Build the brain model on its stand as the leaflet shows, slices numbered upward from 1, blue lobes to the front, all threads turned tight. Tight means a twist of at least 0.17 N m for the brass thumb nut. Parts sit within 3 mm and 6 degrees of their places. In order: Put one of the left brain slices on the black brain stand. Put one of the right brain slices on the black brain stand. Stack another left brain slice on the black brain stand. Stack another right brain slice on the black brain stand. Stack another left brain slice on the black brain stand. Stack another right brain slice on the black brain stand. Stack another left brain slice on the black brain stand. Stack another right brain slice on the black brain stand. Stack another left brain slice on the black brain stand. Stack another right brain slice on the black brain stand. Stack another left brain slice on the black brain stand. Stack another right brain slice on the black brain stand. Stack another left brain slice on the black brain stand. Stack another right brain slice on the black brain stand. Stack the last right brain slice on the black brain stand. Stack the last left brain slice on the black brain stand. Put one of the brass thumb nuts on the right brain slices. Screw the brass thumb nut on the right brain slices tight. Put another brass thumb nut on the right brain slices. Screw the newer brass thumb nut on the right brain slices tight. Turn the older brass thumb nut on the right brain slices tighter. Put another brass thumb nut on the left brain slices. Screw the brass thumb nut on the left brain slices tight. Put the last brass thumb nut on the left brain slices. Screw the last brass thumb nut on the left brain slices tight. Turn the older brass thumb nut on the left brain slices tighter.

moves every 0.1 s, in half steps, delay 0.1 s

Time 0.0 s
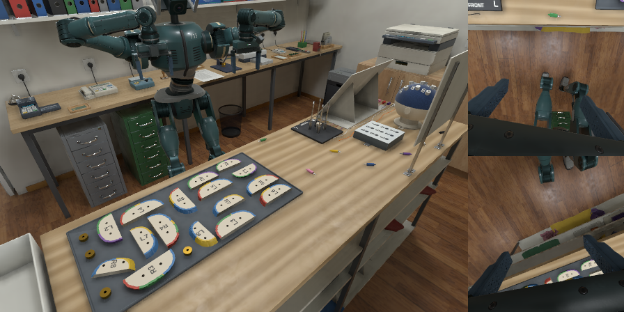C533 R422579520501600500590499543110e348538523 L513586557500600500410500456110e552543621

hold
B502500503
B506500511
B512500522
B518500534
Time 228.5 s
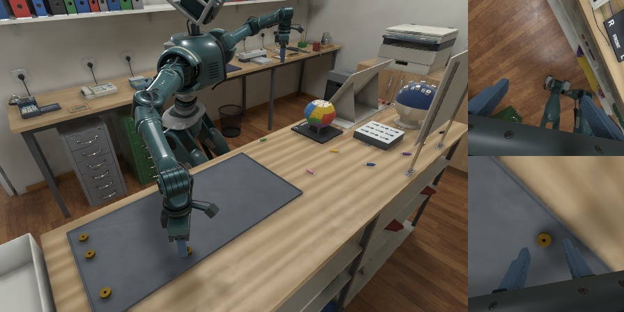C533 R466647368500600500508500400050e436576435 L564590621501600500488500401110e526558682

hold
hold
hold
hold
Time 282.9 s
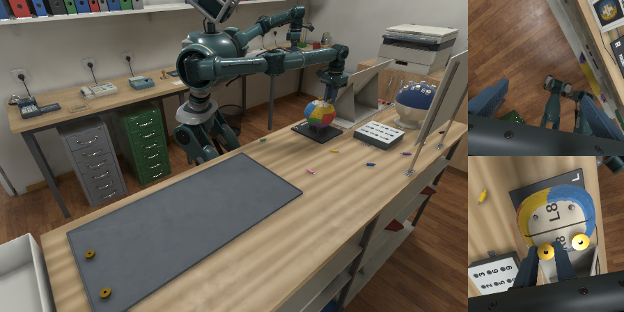C533 R610618542500600500443500582023e539567517 L581590633501600500487500401110e543559694

hold
R500500500500500500500
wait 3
R500500500500448500510
R500502502500398500506
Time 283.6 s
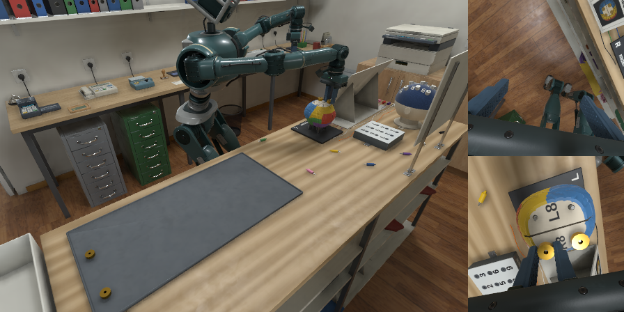C533 R610618542500600500444500583023e539567517 L581590633501600500487500401110e543559694

R500502500500384500500
R500500498500384500500
R500500500500384500500
R500500500500382500500
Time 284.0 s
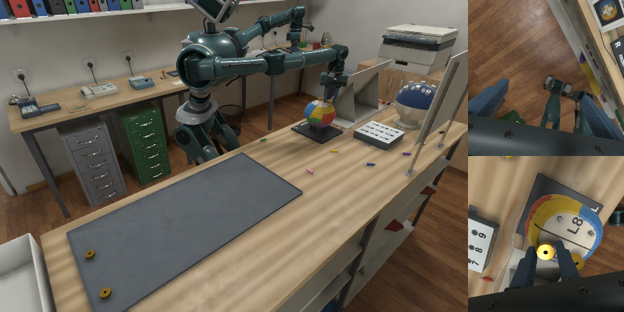C533 R610619542500600500401500515029e539567516 L581590633501600500487500401110e543559694

R500500500500382502500
R500500498500384502500
R500500500500384500500
R500500500500384500500
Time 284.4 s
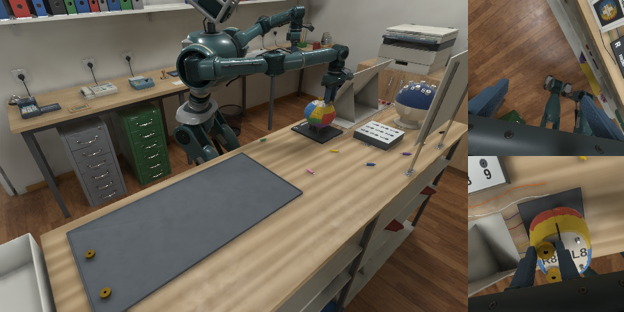C533 R610619542499600500427500432029e539568517 L581590633501600500487500401110e543559694

R500500500500384500500
R500500500500382500500
R500500500500382500500
R500500500500384500500
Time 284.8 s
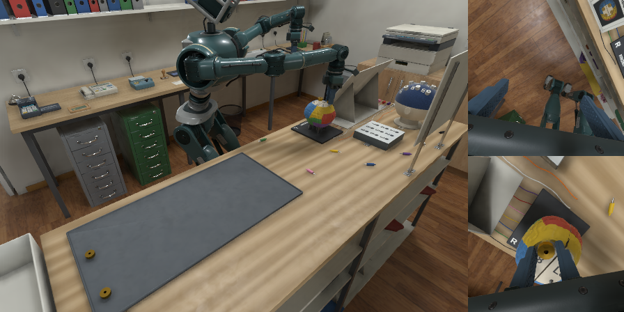C533 R610618542500600500508500400029e539568517 L581590633501600500487500401110e543559694

R500500500500384500500
R500500500500384500500
R500500500500384502500
R500500500500382502500
